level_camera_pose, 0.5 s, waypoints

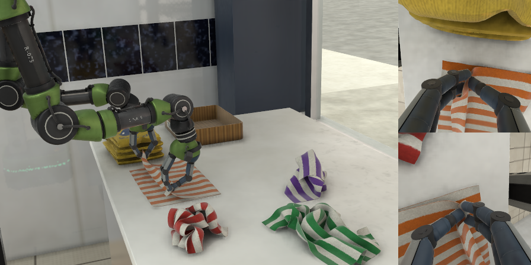R -114 596 1370, -42 90 -14, -87 -44 -20, 0, tips 0 -8 145, 12 3 146, -12 4 145. L -223 589 1626, -4 100 -2, 92 4 40, 0, tips 0 10 144, 12 1 145, -12 -2 146. Base. Camera 644, -2 30 95, 100 5 0
R471649592458590486413456480000t500500500i500500500m500500500 L444647656496600498592504540000t500500500i500500500m500500500 B500500500

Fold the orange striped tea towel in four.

R469651591452586485416450481000t500523486i500481490m500484491 L441652656510599503591490540000t500480489i500515492m500517491
